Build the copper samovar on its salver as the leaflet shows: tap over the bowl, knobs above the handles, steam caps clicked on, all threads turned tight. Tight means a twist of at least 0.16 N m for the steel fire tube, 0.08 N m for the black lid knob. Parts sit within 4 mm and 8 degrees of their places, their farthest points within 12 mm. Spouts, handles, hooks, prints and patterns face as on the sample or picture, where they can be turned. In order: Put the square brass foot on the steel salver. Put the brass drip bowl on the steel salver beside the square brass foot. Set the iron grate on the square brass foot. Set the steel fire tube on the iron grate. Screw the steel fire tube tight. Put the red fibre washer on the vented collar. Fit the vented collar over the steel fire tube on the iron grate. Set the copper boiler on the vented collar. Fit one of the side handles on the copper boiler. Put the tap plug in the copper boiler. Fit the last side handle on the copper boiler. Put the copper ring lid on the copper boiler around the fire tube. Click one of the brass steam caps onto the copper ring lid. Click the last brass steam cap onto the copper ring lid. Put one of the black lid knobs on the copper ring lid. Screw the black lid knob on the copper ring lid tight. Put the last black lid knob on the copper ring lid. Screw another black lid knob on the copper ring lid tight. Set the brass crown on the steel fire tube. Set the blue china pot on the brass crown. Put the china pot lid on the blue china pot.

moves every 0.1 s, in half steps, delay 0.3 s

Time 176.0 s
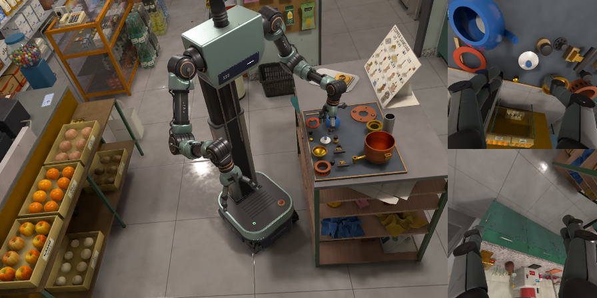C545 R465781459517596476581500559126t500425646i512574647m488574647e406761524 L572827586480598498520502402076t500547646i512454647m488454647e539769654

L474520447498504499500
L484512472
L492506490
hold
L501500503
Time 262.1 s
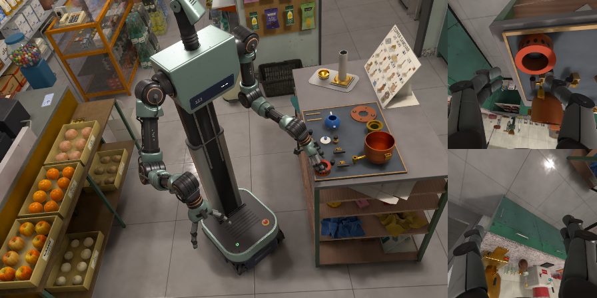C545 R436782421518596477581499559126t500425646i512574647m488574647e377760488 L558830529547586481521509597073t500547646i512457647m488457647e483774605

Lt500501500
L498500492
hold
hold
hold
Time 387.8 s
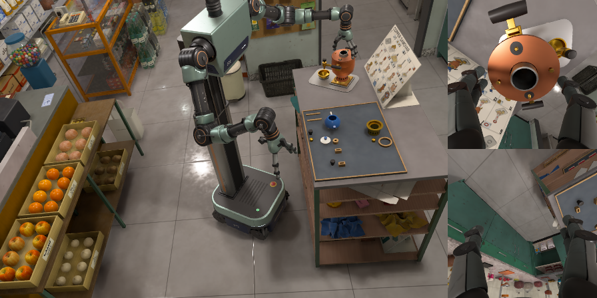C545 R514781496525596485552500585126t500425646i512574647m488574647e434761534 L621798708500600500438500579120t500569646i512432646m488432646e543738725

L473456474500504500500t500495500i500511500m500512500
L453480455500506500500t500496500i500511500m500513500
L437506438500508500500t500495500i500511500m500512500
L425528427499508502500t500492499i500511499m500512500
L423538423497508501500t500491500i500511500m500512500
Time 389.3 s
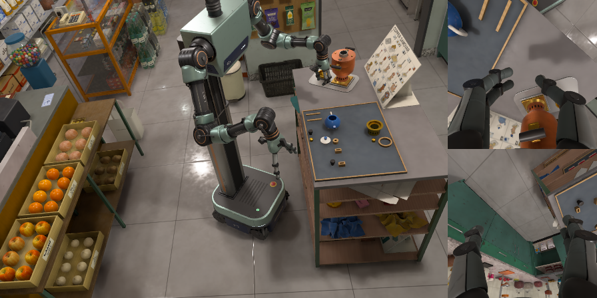C545 R514781496525596485552500585126t500425646i512574647m488574647e434761534 L581814665500600500452500588034t500529646i512477647m488479647e519761715

L485510486t500490498i500505499m500505499
L495504497t500501502i500495502m500495502
Lt500498500i500501500m500501500
Lt500503501i500496501m500496501
Lt500502501m500497501
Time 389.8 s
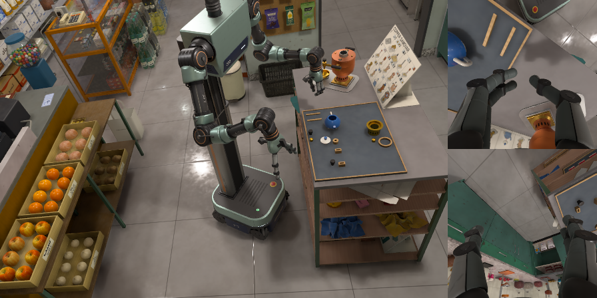C545 R513781496525596485552500585126t500425646i512574647m488574647e434761534 L572821656500600500455500589018t500519644i512484645m488484645e507770701

Li500497501
L499498502
hold
hold
B501499500
B505492495
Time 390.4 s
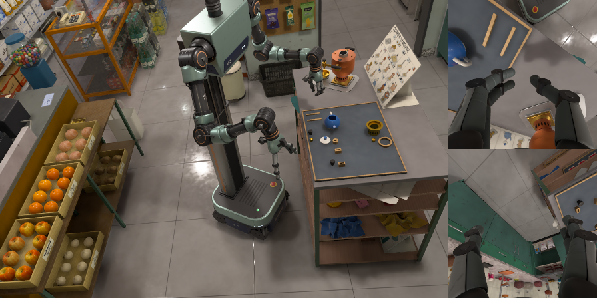C545 R514781496525596485552500585126t500425646i512574647m488574647e434761534 L572821656500600500455500589025t500521645i512480647m488480647e507770701

B512479488
B520465480
B526455476
B529449472
B528450473
B524457475
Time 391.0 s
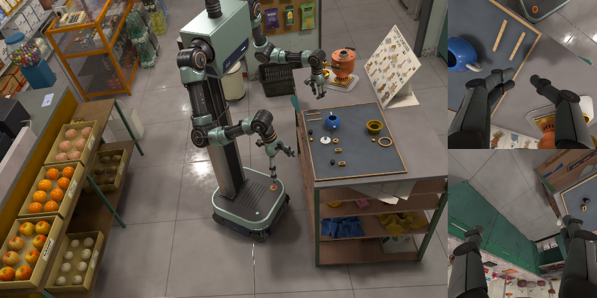C545 R509780488525595483554501584126t500425646i512574647m488574647e430761526 L572821646500600499458500591025t500522645i512480647m488480647e509770691

B518468481
B510482489
hold
hold
hold
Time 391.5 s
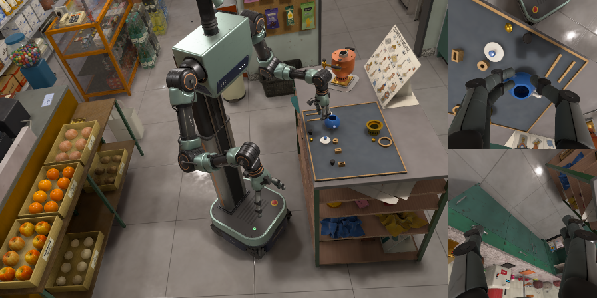C545 R493783451523596483562499579126t500425646i512574647m488574647e418760501 L570821603500600501466499594025t500521645i512480647m488480647e512770658

hold
hold
hold
L497498498
hold
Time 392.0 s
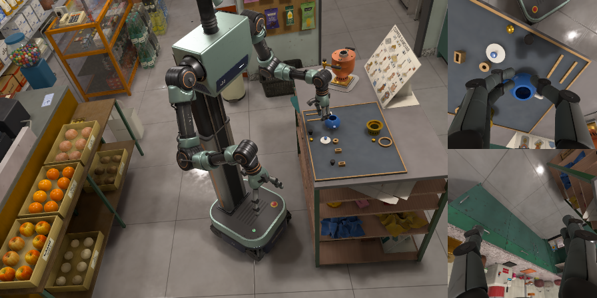C545 R493781453523596481562500578126t500425646i512574647m488574647e418761500 L571821604500600500467500594025t500521645i512480647m488480647e512770656

hold
hold
L489508495
L477518484500502500500
L459532471500504500500
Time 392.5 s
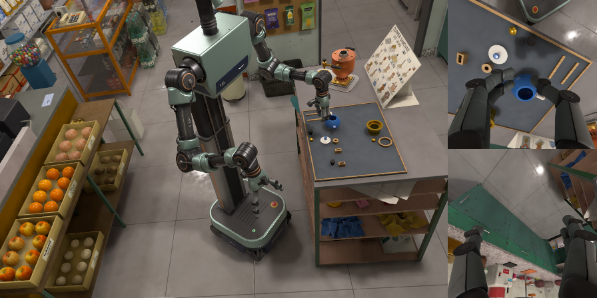C545 R492781451523596482562500578126t500425646i512574647m488574647e418761499 L570821603500600500467500594025t500521645i512480647m488480647e512770656

L447540463498506499500
L442550460498506499500
L446552462500506500500
L458542472
L474530484500502500500
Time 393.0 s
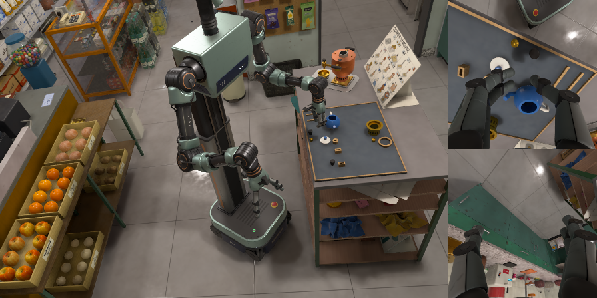C545 R492781451523596482562500578126t500425646i512574647m488574647e418761499 L563827597500600500469500595025t500521645i512480647m488480647e503773649

L490516494
L497506498
hold
L499500502
hold
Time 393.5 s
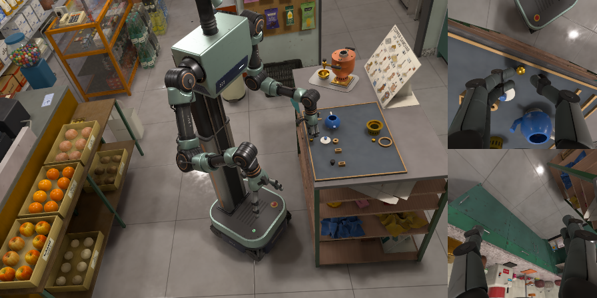C545 R492781451523596482562500578126t500425646i512574647m488574647e418761499 L554837590500600500472500596025t500521645i512480647m488480647e493774640

hold
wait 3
L498514503500502500500
L496528502
L496534502
L499530502
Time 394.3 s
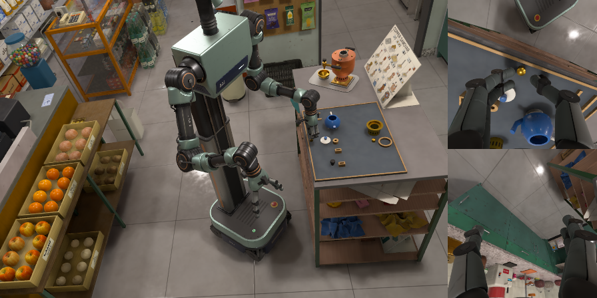C545 R492781451523596482562500578126t500425646i512574647m488574647e418761499 L554838590500600500472500596025t500521645i512480647m488480647e492774640

L499516502
L499504502
hold
hold
Lt500495500i500505500m500505500
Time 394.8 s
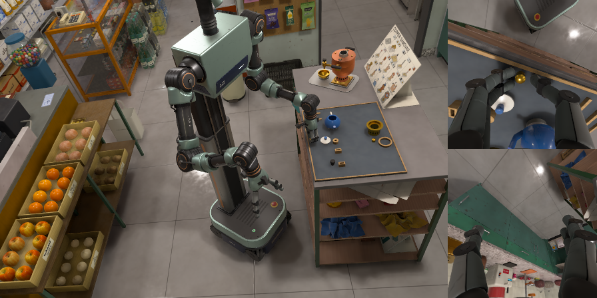C545 R492781451523596482562500578126t500425646i512574647m488574647e418761499 L554845590500600500473500596025t500521645i512480647m488480647e493774640

hold
Lt500495500i500505500m500505500
Lt500495500i500505500m500505500
Lt500495500i500505500m500505500
Lt500495500i500505500m500505500
Lt500501500i500503500m500501500
Lt500497498i500503498m500503498
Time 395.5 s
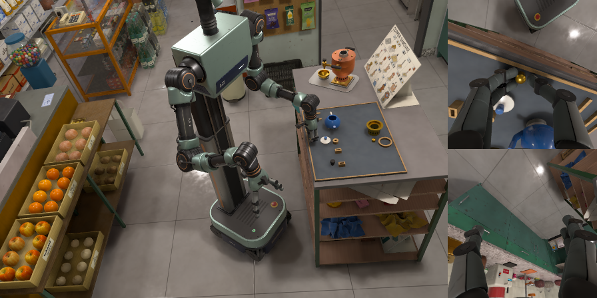C545 R492781451523596482562500578126t500425646i512574647m488574647e418761499 L554845590500600500473500596015t500516645i512485647m488484647e493774640

Lt500493497i500505498m500505498
Lt500490496i500506497m500507497
Li500505498
Li500506498
hold
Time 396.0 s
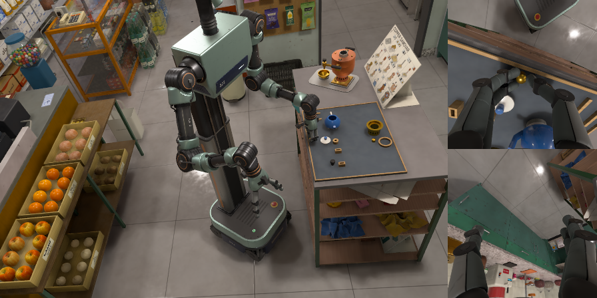C545 R492781451523596482562500578126t500425646i512574647m488574647e418761499 L554845590500600500473500596010t500514645i512488646m488488647e493774640

hold
L501480503
L505460508501496498500
L516442524501486498500
L531434545500474500500
L553436567499466502500
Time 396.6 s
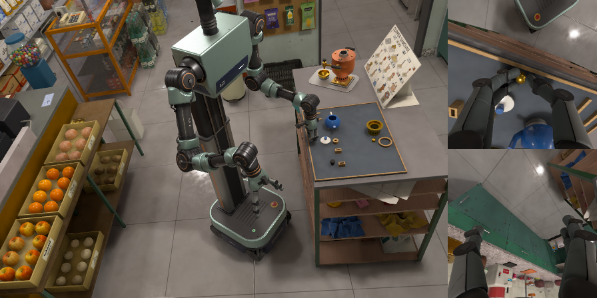C545 R492781451523596482562500578126t500425646i512574647m488574647e418761499 L554845590500600500473500596008t500513645i512488646m488488647e493774640

L564446583501462503500
L574452594501460503500
L574458594502460501500
L572460593502460501500
L569462591502462501500
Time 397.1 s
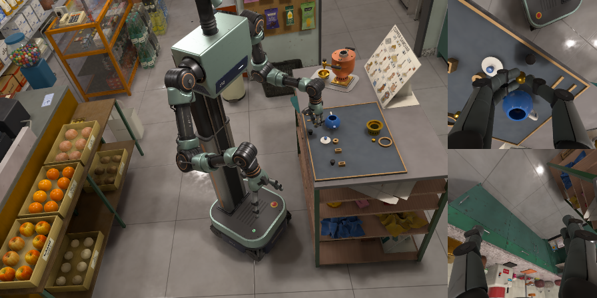C545 R492781451523596482562500578126t500425646i512574647m488574647e418761499 L564828603500600500451500587008t500513645i512488646m488488647e504771656

L570460594502462501500
L571462592500462500500
L576460595500460500500
L572462593502462501500
L574460594502462501500
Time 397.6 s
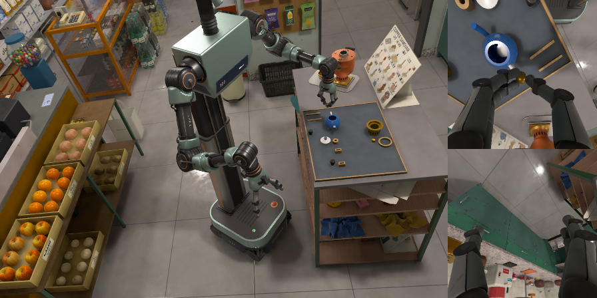C545 R492781452523596482562500578126t500425646i512574647m488574647e418761499 L583818628498600502424497565008t500513645i512488646m488488647e527752682

L572460593502462501500
L571460592503462499500
L571458595503462499500
L567458594503462499500
L567456597503462499500
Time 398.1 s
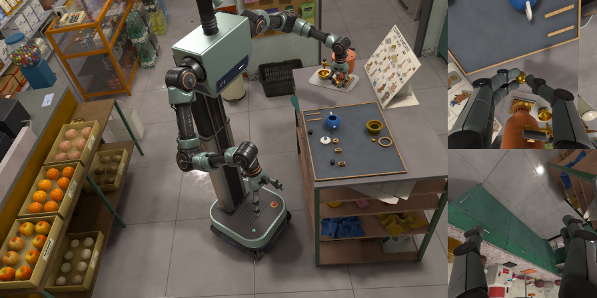C545 R492781452523596482562500578126t500425646i512574647m488574647e418761499 L602809653496600502406496534008t500513645i512488646m488488647e541727694

L560460597501462498500
L554462600500460496500
L545468602501460494500
L539478598501462494500
L524494576500470496500
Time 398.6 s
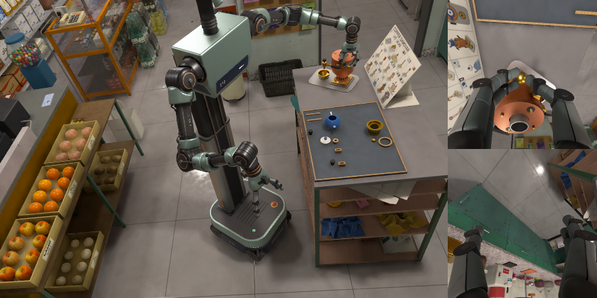C545 R492781452523596482562500578126t500425646i512574647m488574647e418761499 L621798678496600501400496499008t500513645i512488646m488488647e547720692

L513506548502478497500
L506506525502488497500
L501502510
hold
hold
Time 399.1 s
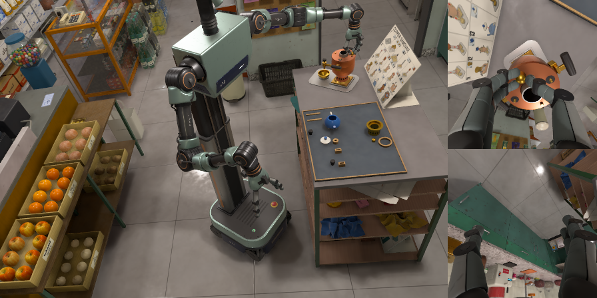C545 R492781452523596482562500578126t500425646i512574647m488574647e418761499 L630794699499600500404499471008t500513645i512488646m488488647e553722686

hold
L497496501500498500500
hold
L496498500
hold
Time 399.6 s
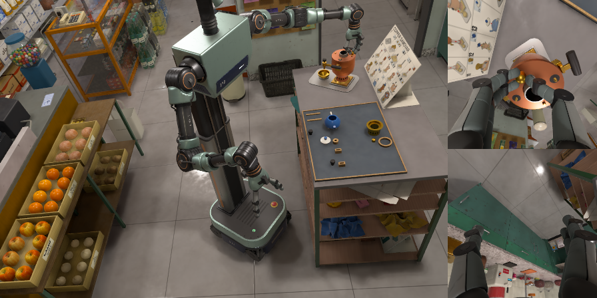C545 R492781452523596482562500578126t500425646i512574647m488574647e418761499 L630795701500600501405500468008t500513645i512488646m488488647e553722685

hold
hold
hold
L495496497
hold
L494494499
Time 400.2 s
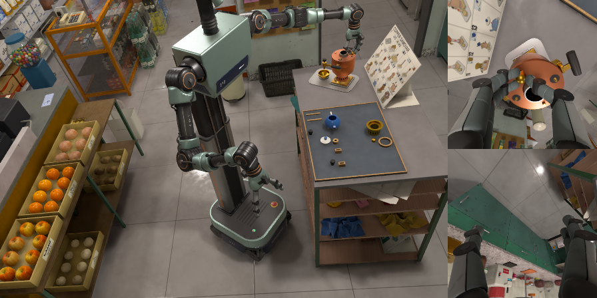C545 R492781452523596482562500578126t500425646i512574647m488574647e418761499 L630795701500600501406500467008t500513645i512488646m488488647e554722685

hold
L496496500
hold
hold
hold
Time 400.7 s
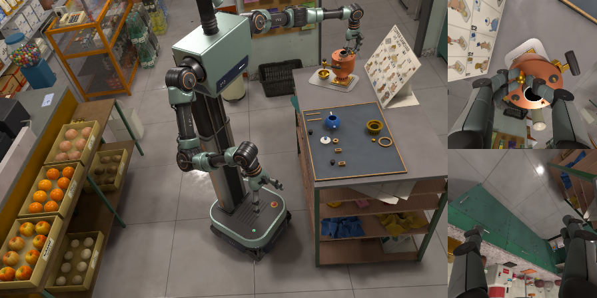C545 R492781452523596482562500578126t500425646i512574647m488574647e418761499 L630795701500600501406500467008t500513645i512488646m488488647e553722686

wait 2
L496504500
L496512500
L496514500
L496512500
L496506500500500500500
hold
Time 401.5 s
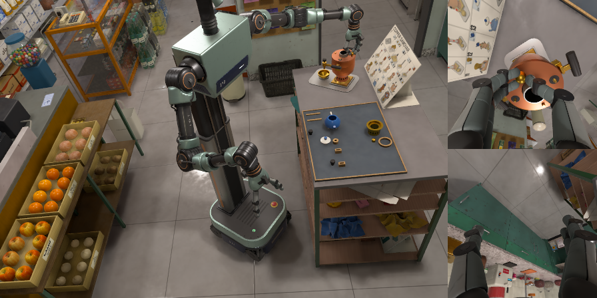C545 R492781452523596482562500578126t500425646i512574647m488574647e418761499 L630796701500600501406500467008t500513645i512488646m488488647e553723685

hold
hold
Lt500496499i500503499m500503499
L497496501t500501500i500501500m500501500
Lt500502500i500498500m500498500
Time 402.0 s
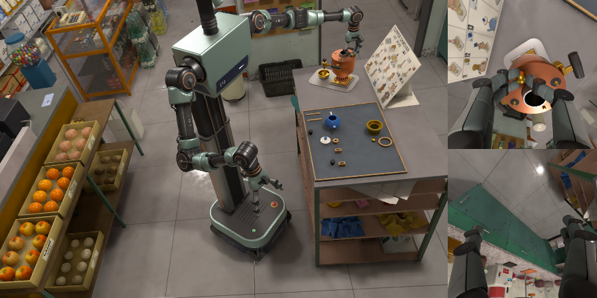C545 R492781452523596482562500578126t500425646i512574647m488574647e418761499 L630798701500600500406500467008t500513645i512488646m488488646e554724684

L496494500t500503500i500497500m500497500
L496486500t500503500i500496500m500496500
L496478500t500504500i500494500m500495500
L496476500
L496480500
L497486498
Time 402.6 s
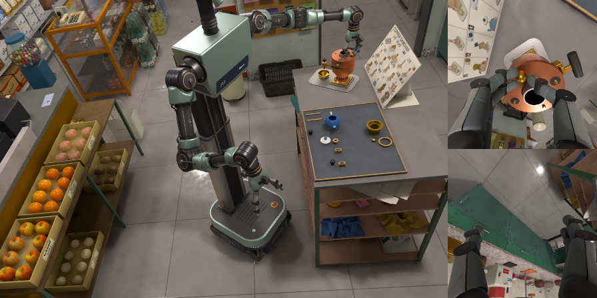C545 R493781452523596482562500578126t500425646i512574647m488574647e418761499 L630797701500600501406500467016t500517645i512485647m488484647e553723684

L498490499
hold
L496496500
hold
hold
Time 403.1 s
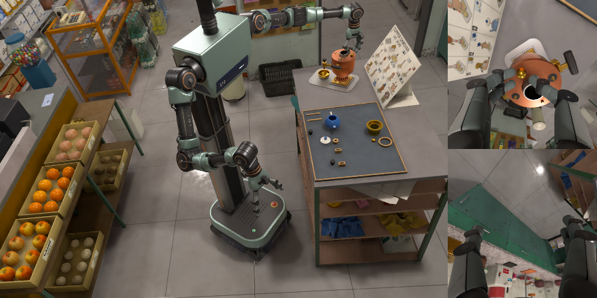C545 R492781452523596482562500578126t500425646i512574647m488574647e418761499 L630794701500600501406500467022t500520645i512481647m488481647e553721686

L499500502t500496500i500504500m500505500
L501502503498500499500t500495500i500505500
L502502501t500495500i500505500m500505500
Lt500495500i500505500m500506500
L496500500t500495500i500505500m500505500
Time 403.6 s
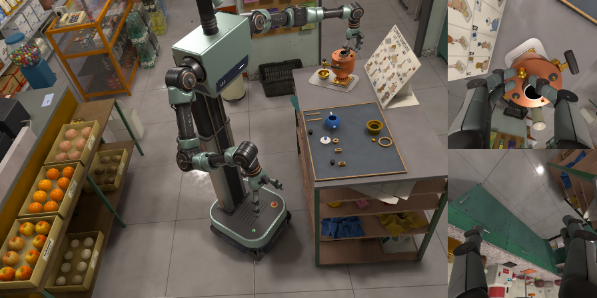C545 R492781452523596482562500578126t500425646i512574647m488574647e418761499 L630794701500600500406500467018t500518645i512482647m488483647e553721686

L496500500t500495500i500505500m500506500
L496502500t500495500i500505500m500506500
L496506500t500495500i500505500m500506500
L494508499t500495500i500506500
L493510500t500497499i500503499m500503499
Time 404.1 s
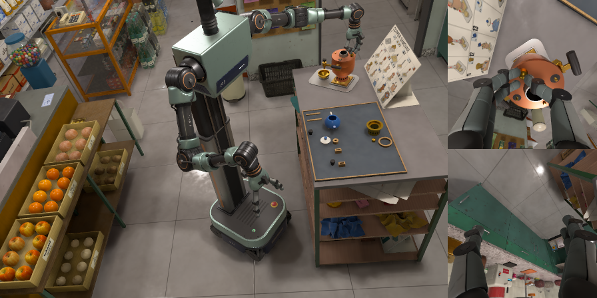C545 R492781452523596482562500578126t500425646i512574647m488574647e418761499 L631795702500600500406500467003t500510645i512490647m488491647e554722684

L493514500t500495498i500504498m500505498
L493522500m500505497
L492526502
L492530502
L492530502
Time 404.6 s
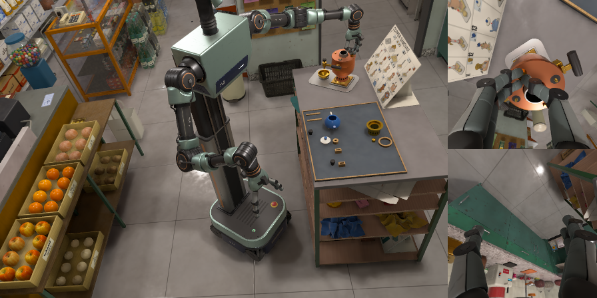C545 R492781451523596482562500578126t500425646i512574647m488574647e418760499 L630796701501600500406501467000t500507645i512493647m488493647e554723684

hold
hold
L495518504
L498506503
L502494501
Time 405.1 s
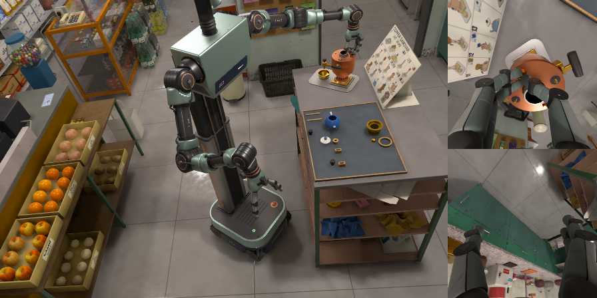C545 R492782451523596482562499578126t500425646i512574647m488574647e418761499 L630796701502600500406502467000t500506645i512492646m488492647e554723683

L502482501
L500482500
Lt500497498i500503499m500504499
Lt500496498
Lt500495497i500504498m500505498
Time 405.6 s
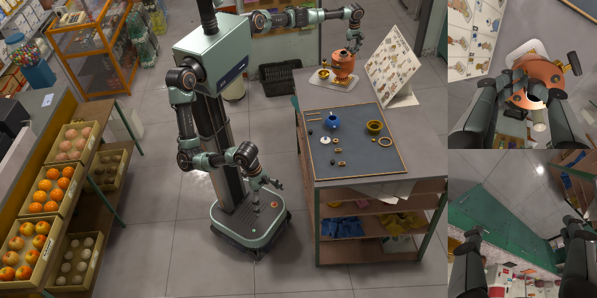C545 R493781452523596482562500578126t500425646i512574647m488574647e418761499 L631795702500600500406500467000t500505645i512495646m488496646e554722684

L496494500500502500500
L497484498500508500500t500500499i500499499m500499499
L496472495500516500500t500510501i500490501m500490501
L490472485500532500500t500516502i500485502m500486501
L487482471500548500500t500515501i500486501m500485501
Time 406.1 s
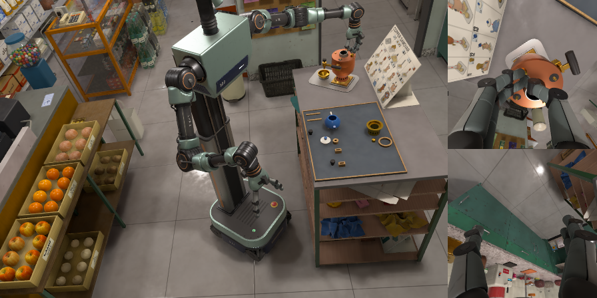C545 R492781452523596482562500578126t500425646i512574647m488574647e418761499 L631794701500600500405500468000t500505644i512496645m488497646e554722684

L484498460500560500500i500491501
L482512452500566500500t500504500
L482524449500566500500
L483530447498566499500i500499500
L483534447498566499500
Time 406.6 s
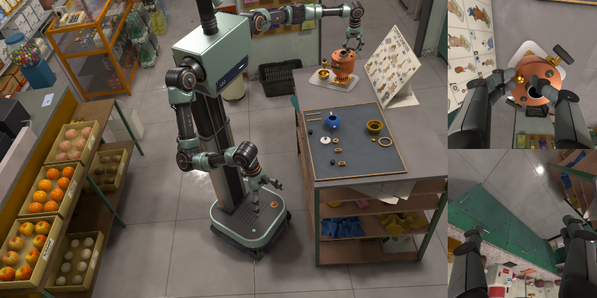C545 R492781452523596482562500578126t500425646i512574647m488574647e418761499 L630790696500600500400500500021t500520645i512482646m488482646e551718689

L481536446500568500500
L481538446500566500500
L483538447500564500500
L481540446500566500500
L481542446500568500500
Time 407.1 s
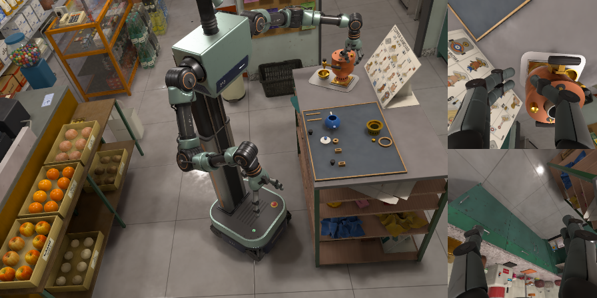C545 R493781452523596482562500578126t500425646i512574647m488574647e418761499 L626800681500600500422500563025t500522645i512480647m488480646e548723690

L481542446500566500500
L482542449500564500500
L482542449500566500500
L482542449498566499500
L482540452498562499500
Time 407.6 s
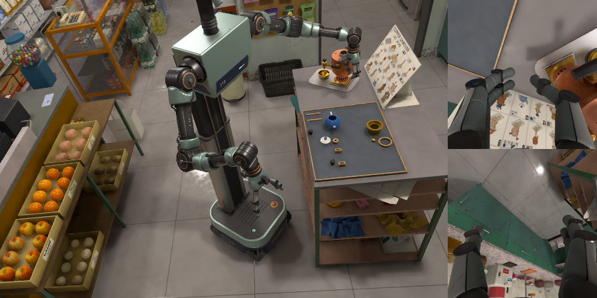C545 R492781452523596482562500578126t500425646i512574647m488574647e418761499 L622811667500600500470500596025t500522645i512480647m488480646e546734685

L482540452500560500500
L487528464501546498500
L491518476500530500500
L493508489500516500500
hold
